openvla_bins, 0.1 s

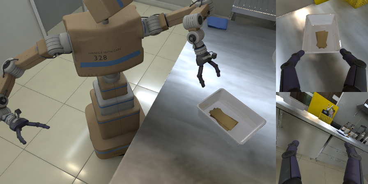R -515 213 1095, 88 41 -24, -40 35 -85, 126, tips 0 -74 146, 0 74 147. L 375 -65 1118, 40 88 25, -79 47 -40, 101, tips 0 59 146, 0 -59 147. Camera 1809, 1 -65 -76

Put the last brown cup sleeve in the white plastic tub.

done
